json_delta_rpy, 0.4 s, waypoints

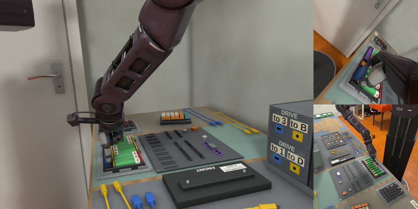R 209 -159 36, 0 2 -100, 57 82 2, 19, tips 13 17 105, 12 60 105, 5 37 53, -8 35 48, -18 35 43. Base. Camera -119 -626 290, 73 64 -22, 65 -76 -5

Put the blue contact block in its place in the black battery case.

{"arm": {"position": {"x": 0.1, "y": 0.0, "z": -14.2}, "grip": 0.05, "thumb": {"thumb_x": 1.1, "thumb_y": 14.9, "thumb_z": -3.0}, "index": {"index_x": 2.5, "index_y": -14.2, "index_z": -2.8}, "middle": {"middle_x": 0.0, "middle_y": 0.1, "middle_z": 0.0}, "ring": {"ring_x": 0.0, "ring_y": 0.1, "ring_z": -0.3}, "little": {"little_x": 0.5, "little_y": -0.7, "little_z": 0.7}}, "base": {"forward": 0.0, "left": 0.3, "turn_left": 0.0}}
